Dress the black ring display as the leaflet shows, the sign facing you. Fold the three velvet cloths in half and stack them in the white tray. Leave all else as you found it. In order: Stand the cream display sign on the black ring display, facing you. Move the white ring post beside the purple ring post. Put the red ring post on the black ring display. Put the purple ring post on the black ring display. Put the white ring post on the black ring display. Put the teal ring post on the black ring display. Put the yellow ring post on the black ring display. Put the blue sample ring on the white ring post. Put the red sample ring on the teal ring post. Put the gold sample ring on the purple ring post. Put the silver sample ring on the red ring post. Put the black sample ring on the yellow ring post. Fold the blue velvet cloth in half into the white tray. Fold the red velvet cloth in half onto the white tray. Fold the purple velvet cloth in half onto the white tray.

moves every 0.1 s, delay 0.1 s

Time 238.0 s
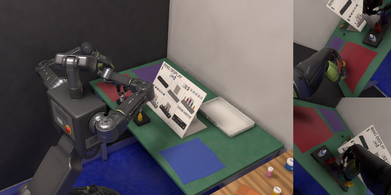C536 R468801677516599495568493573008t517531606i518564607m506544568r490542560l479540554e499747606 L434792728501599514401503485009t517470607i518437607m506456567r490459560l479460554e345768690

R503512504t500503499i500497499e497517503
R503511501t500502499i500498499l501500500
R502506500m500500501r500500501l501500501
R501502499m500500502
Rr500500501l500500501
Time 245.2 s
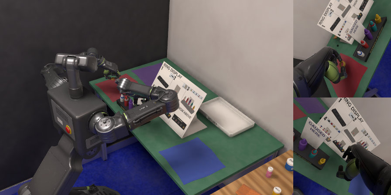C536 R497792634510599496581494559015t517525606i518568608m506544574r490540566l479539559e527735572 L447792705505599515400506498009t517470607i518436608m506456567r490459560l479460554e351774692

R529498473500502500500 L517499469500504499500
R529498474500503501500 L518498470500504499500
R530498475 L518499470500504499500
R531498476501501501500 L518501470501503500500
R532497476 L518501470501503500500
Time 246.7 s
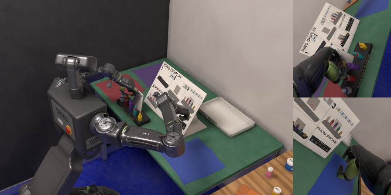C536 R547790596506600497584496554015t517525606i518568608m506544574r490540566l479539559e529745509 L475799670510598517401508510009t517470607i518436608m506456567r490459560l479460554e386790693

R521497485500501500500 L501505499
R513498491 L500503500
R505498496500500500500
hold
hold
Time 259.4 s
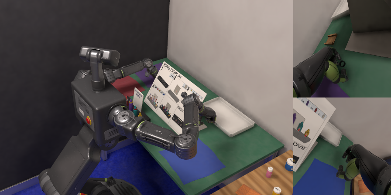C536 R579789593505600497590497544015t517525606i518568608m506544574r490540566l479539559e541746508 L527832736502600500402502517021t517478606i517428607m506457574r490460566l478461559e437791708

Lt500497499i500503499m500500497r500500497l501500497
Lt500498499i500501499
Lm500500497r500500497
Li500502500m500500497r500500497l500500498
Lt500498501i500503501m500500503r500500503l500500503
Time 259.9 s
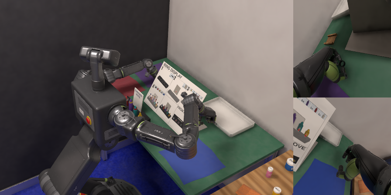C536 R579790593505600497590497544015t517525606i518568608m506544574r490540566l479539559e541747508 L527832736501600500402501517011t517471606i518434606m506457571r490460563l479461557e437791708

Lt500497501i500504501
Lt501500501i500499501
Lt501499499i500501499m500499500r499500500l500500499
Lt501498498i501502498m500500497r500500497l500500497
Lt500497499i500504499r500500497
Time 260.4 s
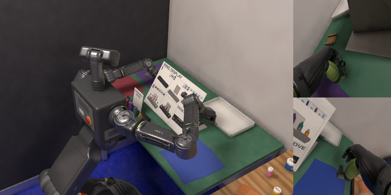C536 R579789593505600497590497544015t517525606i518568608m506544574r490540566l479539559e541746508 L527832736502600500402502517009t517470606i518435607m506456574r490460565l479461559e437791708

Lt500497499m500500497r500500497l501500497
L499498499m500500497r500500497
L499497499m500500497l501499498
L499495500t500497499i500504499m500500497r500500497l500499498
L499492500i501504499m500500497r500499498
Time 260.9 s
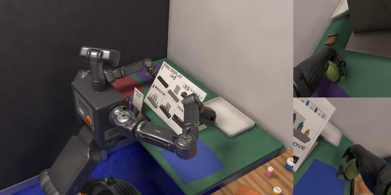C536 R579790593505600497590497544015t517525606i518568608m506544574r490540566l479539559e541747508 L527832736501600500402501517008t517469606i518436607m506456568r490460561l479461555e437791708

L499491500
L499491500t500496499m500499498r499499499l500499499
L499491500
L499491500
L499492500i500504498r500499499l500500499
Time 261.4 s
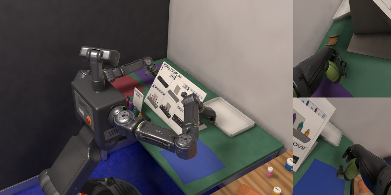C536 R579789593505600497590497544015t517525606i518568608m506544574r490540566l479539559e541746508 L527828736502600500402502517008t517469606i518437608m506455565r490459558l478459553e437789709

L499494500
L499496500
hold
hold
Li500502499l501500501
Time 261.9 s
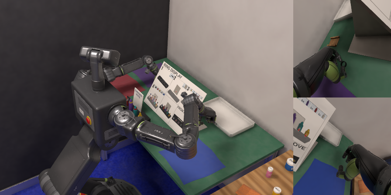C536 R579790593505600497590497544015t517525606i518568608m506544574r490540566l479539559e541747508 L527826736501600500402501517008t517469607i518437608m506455565r490458558l478459552e437789709

Lt500497499m500501502r500500501
Lr500500502l501501502
L499501499m500500502
L499503499t501498499m500500502
L499505499
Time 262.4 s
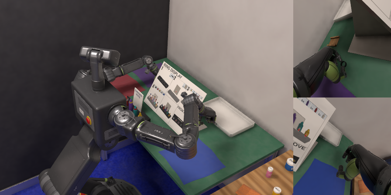C536 R579790593505600497590497544015t517525606i518568608m506544574r490540566l479539559e541746508 L527826736501600500402502517007t517469607i518437608m506456567r490458559l479460554e437789709

L499506500
L499507500
L499506499
L499504499
hold
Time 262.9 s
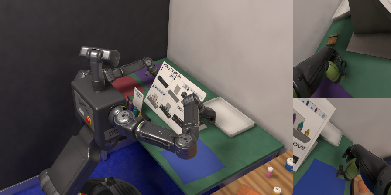C536 R579790593505600497590497544015t517525606i518568608m506544574r490540566l479539559e541747508 L527830736501600500402501517007t518469606i518437608m506456568r490458560l479460554e437790708

L500500500
hold
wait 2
Lt500499500i500501500
Lt499500500i500501500
Lt500502500i500498500
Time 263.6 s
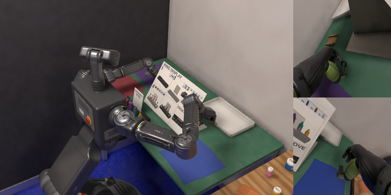C536 R579790593505600497590497544015t517525606i518568608m506544574r490540566l479539559e541747508 L527830736501600500402501517007t518469606i518437608m506456568r490458560l479460554e437790708

Lt500505501i500495500
Lt500505500i499495500m500500501r500500501l500500501
Lt500504500m500500503r500501503l500501502
Lm500500504r500501504l500501504
Li500499500m500500504r500502503l500501504
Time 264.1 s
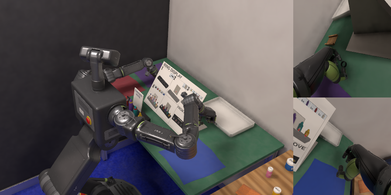C536 R579790593505600497590497544015t517525606i518568608m506544574r490540566l479539559e541747508 L527830736501600500402501517015t517474607i517432608m506456569r490459561l479460555e437790708

Lm500500503r500501503l500500502
Lr500500502l500500502
hold
Lm500500501r500500501
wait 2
L499499499
L498501499
L498502499
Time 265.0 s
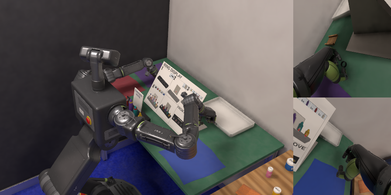C536 R579790593505600497590497544015t517525606i518568608m506544574r490540566l479539559e541746508 L527830736502600500402502517016t517475607i517431608m506456574r490460566l478461560e437790708

L498502499
L499501499
L499501499
L499501499
hold
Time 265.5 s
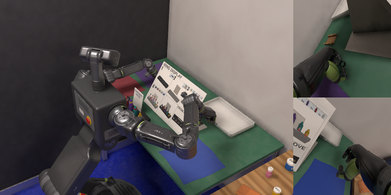C536 R579789593505600497590497544015t517525606i518568608m506544574r490540566l479539559e541746508 L526832736502600500402502517016t517475607i517431608m506456574r490460566l478461560e437791708

hold
Lt500495500i500505500
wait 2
Li500504500
Li500501500
Lt500501499i500502499m500500499l501500499
Lt500499498i501503498m500500497r500500497l501500497
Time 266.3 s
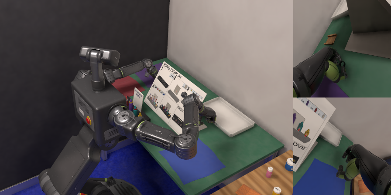C536 R579790593505600497590497544015t517525606i518568608m506544574r490540566l479539559e541746508 L526832736502600500402502517009t517471607i518436608m506456574r490460566l478461560e437791708

hold
Lt500497499i500504499m500500497r500500497l501500497
Lm500500497r500500497l501500497
Lm500500497r500500497
Lm500500497r500500497l500499498
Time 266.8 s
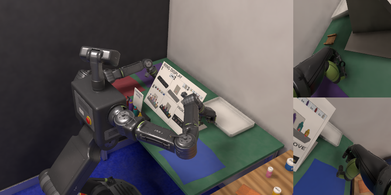C536 R579790593505600497590497544015t517525606i518568608m506544574r490540566l479539559e541746508 L526832736502600500402502517008t517470606i518437607m507456570r490460562l479461556e437791708

Li501504499m500500497r500499498l500499498
Lt500498499m500500497
hold
Lm500499498r499499499l500499499
hold
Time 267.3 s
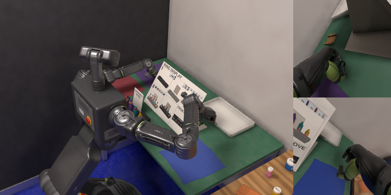C536 R579790593505600497590497544015t517525606i518568608m506544574r490540566l479539559e541746508 L526832736502600500402502517008t518470606i518437607m507456565r490459559l479460553e437791708

hold
L499498500r500499499
L499496500
L499494500
L499492500
L499491500
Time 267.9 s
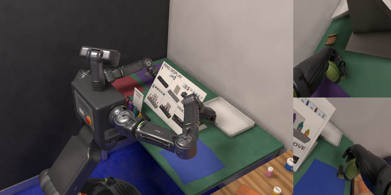C536 R579790593505600497590497544015t517525606i518568608m506544574r490540566l479539559e541747508 L526831736501600500402501517008t518469606i518437608m507455564r490458558l479459552e437791708

L500490500
L500490500
L499491500
L499493500
L499495499
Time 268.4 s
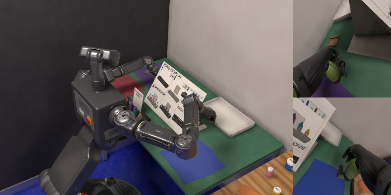C536 R579790593505600497590497544015t517525606i518568608m506544574r490540566l479539559e541746508 L526826736501600500402501517008t518469606i518437608m507455564r490458557l479459552e437789709

L499497499
hold
hold
L497494501
L494488501
L490481501
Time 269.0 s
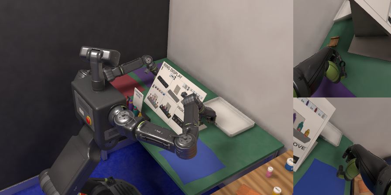C536 R579790593505600497590497544015t517525606i518568608m506544574r490540566l479539559e541747508 L526824736501600500402501517008t518469606i518437608m507455564r490458557l479459552e436789709

L486478500
L481476498
L476477495e477495508
L473477493e473494508
L472477492
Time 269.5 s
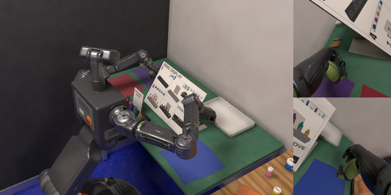C536 R579790593505600497590497544015t517525606i518568608m506544574r490540566l479539559e541747508 L516813735502600500402502517008t518469606i518437608m507455564r490458557l479459552e428786713

L472476492499500500500
L472477492
L472477492
L471477491
L472476492
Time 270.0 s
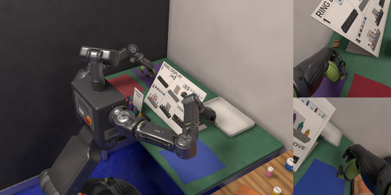C536 R579789593505600497590497544015t517525606i518568608m506544574r490540566l479539559e541746508 L501801731502600500402502517008t518469606i518437608m507455564r490458557l479459552e413783716

L473478492
L477482493
L483486495
L492492497
L498497499t501499500i500505498
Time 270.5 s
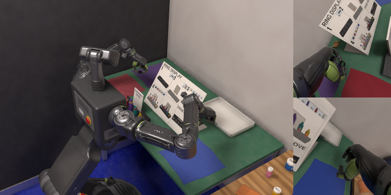C536 R579789593505600497590497544015t517525606i518568608m506544574r490540566l479539559e541746508 L490792727502600500402502517008t518469606i518437608m507455564r490458557l479459552e402778717

hold
hold
B499500500
B491500500
B475500500
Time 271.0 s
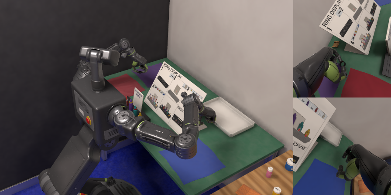C536 R579790593505600496590497544015t517525606i518568608m506544574r490540566l479539559e541746508 L490792727501600500402501517009t519470607i518438608m507455564r490458557l479459552e402778717

B460501500
B452501501
B452501501
B459501500
B474501500
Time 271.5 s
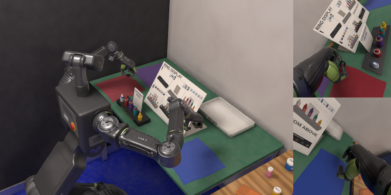C536 R559788580506600497590496544015t517525606i518568608m506544574r490540566l479539559e524746496 L470791714502600500402502517009t519470607i518438608m507455564r490458557l479459552e384778706

hold
hold
hold
hold
hold
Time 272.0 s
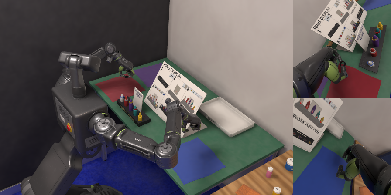C536 R558790580505600496590497544015t517525606i518568608m506544574r490540566l479539559e520746494 L469792713501600499402501517009t519470607i518438608m507455564r490458557l479459552e380778702

Lt499497498
hold
hold
hold
hold
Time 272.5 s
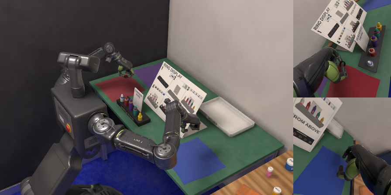C536 R557789579505600497590497544015t517525606i518568608m506544574r490540566l479539559e519746494 L468792713501600500402501517009t518470606i518438608m507455564r490458557l479459552e380778702

L497498491500499500500
L494497481500498499500
L492497471501496499500
L491497464501495499500
L490497461500495499500
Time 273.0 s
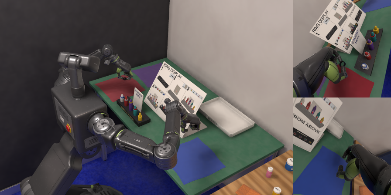C536 R557789579505600497590497544015t517525606i518568608m506544574r490540566l479539559e519746493 L465791704502600501401502513009t518470606i518438608m507455564r490458557l479459552e376778702

L491497460500495499500
L494497460500496499500
L499498462500497499500
L508500463500498500500
L516501463
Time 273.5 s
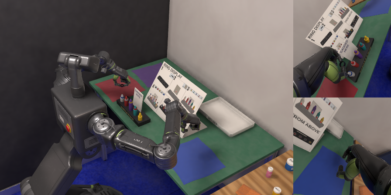C536 R557789579505600497590497544015t517525606i518568608m506544574r490540566l479539559e519746494 L463791683504600502400504505009t518470606i518438608m507455564r490458557l479459552e371777701

L519501464
L520502464
L519502465
L519502465
L520503467
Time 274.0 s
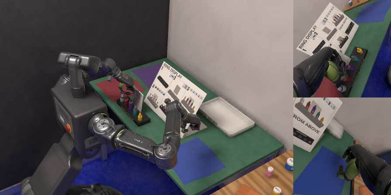C536 R558790579505600496590497544015t517525606i518568608m506544574r490540566l479539559e519746494 L474792664503600502400503505009t518470606i518438608m507455564r490458557l479459552e391784701

L521505470
L522508475
L523511479
L522514483t499498499
L518514487500500499500
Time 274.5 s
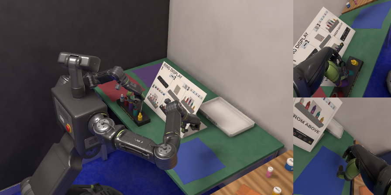C536 R558790579505600497590497544015t517525606i518568608m506544574r490540566l479539559e519746494 L486797650503600502400503505009t518470606i518438608m507455564r490458557l479459552e411789695

L511515492
L504516497
L501516499
L500515500
L500513500
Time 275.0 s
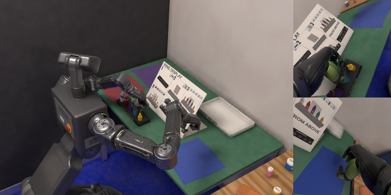C536 R557790579505600497590497544015t517525606i518568608m506544574r490540566l479539559e519746493 L491806647503600501400503505009t517470607i518437608m507455564r490458557l479459552e414794692

L500509500
L499504500
hold
L499499500
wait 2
L499501500
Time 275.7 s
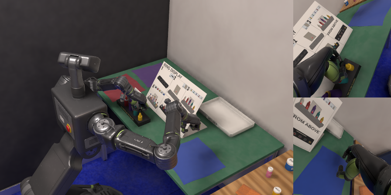C536 R558790579505600497590497544015t517525606i518568608m506544574r490540566l479539559e519746493 L491810647503600501400503505009t517470607i518437608m507455564r490458557l479459552e412796691

L498503500
L498505499
L498507499
L498508499
L499507500
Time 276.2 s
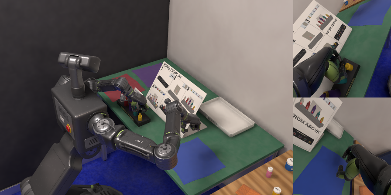C536 R558790579505600497590497544015t517525606i518568608m506544574r490540566l479539559e519746493 L491812647503600501400503505009t517470607i518437608m507455564r490458557l479459552e411797690

L499506500
L498506500
L498506500
L499505500
L499504500
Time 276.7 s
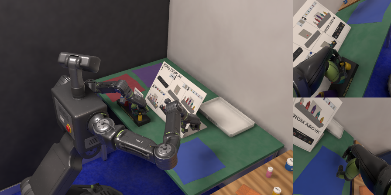C536 R558790579505600497590497544015t517525606i518568608m506544574r490540566l479539559e519746493 L491816647503600501400503505009t517470607i518437608m507455564r490458557l479459552e409799690

L499503500
hold
hold
hold
Lt500499500i500502499
Lt500501500i500501500
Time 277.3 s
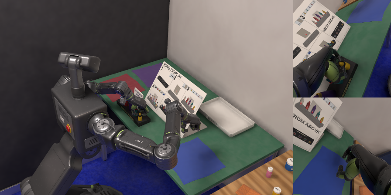C536 R558790579505600497590497544015t517525606i518568608m506544574r490540566l479539559e519746494 L491818647503600501400503505009t517470607i518437608m507455564r490458557l479459552e409800689

Lt500502500i500498500
Lt500504501i500496500
Lt499504500i499495500
Lm500500502r500500501l500500501
Lt500501499m500501505r500500502
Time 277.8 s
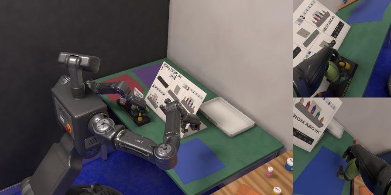C536 R558790579505600497590497544015t517525606i518568608m506544574r490540566l479539559e519746494 L491818647503600501400503505015t517474607i517433608m507455564r490458557l479459552e409800689

Lm500501507r500503504l501503503
Lm500500506r500501506l500502505
Lm500500504l500501504
Lm500500503r500499503l500500503
Lr500500502
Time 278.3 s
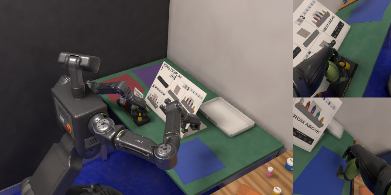C536 R558790579505600497590497544015t517525606i518568608m506544574r490540566l479539559e519746494 L491818647503600501400503505016t517475607i517432608m507456572r490460564l478461557e409800689

Ll501500502
hold
Lr500500501
R499497500 L499498501
R499491500e500493500 L499492501e500493500
R499484500e500485500 L499484500e500484500
R498477501e500478500 L499477500e500478500
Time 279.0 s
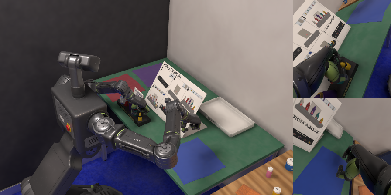C536 R558787578505600497590497544015t517525606i518568608m506544574r490540566l479539559e519746493 L491815647503600501400503505016t517475607i517432608m507456574r490460566l479461560e409799689

R498473500e500477501 L498473500e501476501
R498471500e500477501 L498472500e502476501
R499475500e500478501 L499475500e501478500
R499477501e500478501 L499478500e500479500
R499479501e500479501 L499479500e500479500
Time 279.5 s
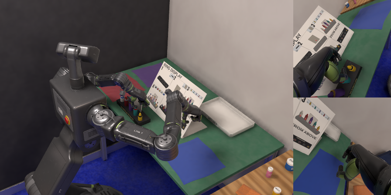C536 R558774578505600497590497544015t517525606i518568608m506544574r490540566l479539559e519734494 L491802647503600502400503505016t517475607i517432608m507456574r490460566l479461560e409787690

R498479500e500479500 L499479500e500479500
R498478500e500479500 L499479500e500479500
R498479500e500480500 L498480500e499480500
R498482500e500481500 L498482501e498481499
R498487500e500483500 L498487501e497484499
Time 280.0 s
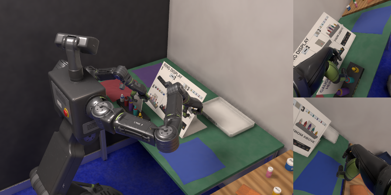C536 R558763579505600497590497544015t517525606i518568608m506544574r490540566l479539559e519722494 L491791647503600502400503505016t517475607i517432608m507456574r490460566l479461560e409775690

hold
hold
hold
R499497500
hold
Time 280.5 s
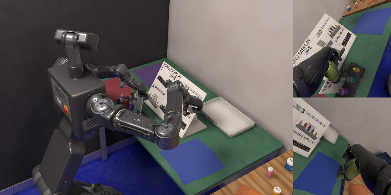C536 R557761579505600497590497544015t517525606i518568608m506544574r490540566l479539559e519718493 L491789647503600502400503505016t517475607i517432608m507456574r490460566l479461560e408771689

L499498500 B500499500
B500493498
B500482495
B500470491
B500460488
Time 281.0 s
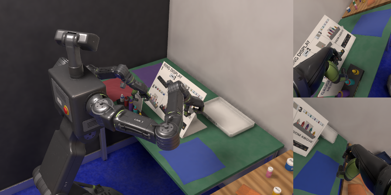C536 R559761575506600496590497543015t517525606i518568608m506544574r490540566l479539559e521718490 L494789643504600501400504506016t517475607i517432608m507456574r490460566l479461560e411771687

B500452485
B500447484
B500446484
B500447484
B500450485
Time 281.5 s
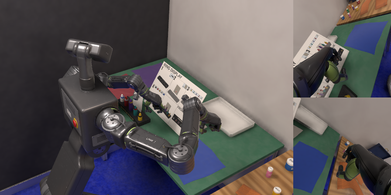C536 R575761542505600496592497538015t517525606i518568608m506544574r490540566l479539559e530718463 L514789615503600501401503512016t517475607i517432608m507456574r490460566l479461560e431771666

B500456487
B500465490
B501477493
B501489496
hold
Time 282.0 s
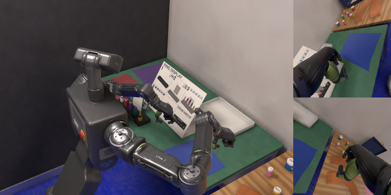C536 R585761520505600497594497534015t517525606i518568608m506544574r490540566l479539559e537718441 L526789595503600502401503515016t517475607i517432608m507456574r490460566l479461560e447771648

hold
hold
hold
hold
hold
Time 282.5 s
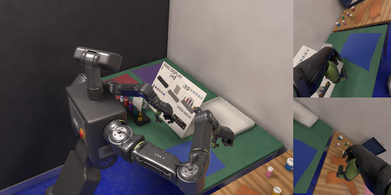C536 R584761521505600496594497534015t517525606i518568608m506544574r490540566l479539559e537718440 L525789596504600501401504516016t517475607i517432608m507456574r490460566l479461560e448771647

hold
hold
L498499501
Lt500501502i500498503m500500502
Lt501508510i499489512m499499515r500502507l500500502
